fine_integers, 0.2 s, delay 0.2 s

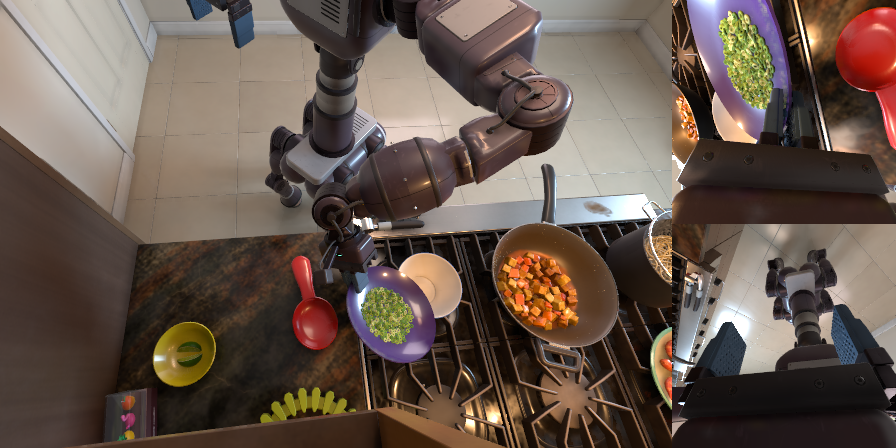R 456 55 428, 0 0 -100, 0 -100 0, 94. L 590 494 164, 25 63 -73, 25 -78 -58, 7. Camera 777 537 809, -36 -22 -91, -63 77 6
45605,5462,42775,-31413,-4,54,9400,59001,49426,16437,-24332,-1980,-4290,680

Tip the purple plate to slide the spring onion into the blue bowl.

45577,5421,42805,-31410,-2,51,9400,58058,49641,17470,-24367,-2609,-5883,0
